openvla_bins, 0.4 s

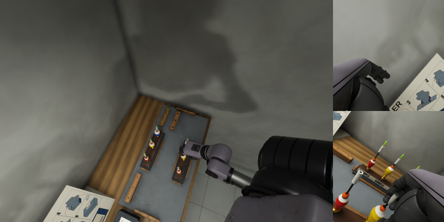R 109 236 809, -8 46 88, -90 -42 14, 26, tips 15 26 125, 23 70 125, 5 64 124, -11 40 66, -27 38 59. L -434 444 427, 0 50 87, 81 51 -29, 96, tips 15 12 123, 26 -105 124, 5 -106 125, -16 -106 122, -40 -102 103. Base. Head -54 60. Camera 987, 0 -50 -87

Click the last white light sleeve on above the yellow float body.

128 128 128 128 128 128 84 128 128 128 128 126 128 128 129 128 128 128 128 128 128 128 128 128 128 128 128 128 255 128 128 128 128 128 128 128 128 128 128 128 128 128 128 128 128 128 128 128 128
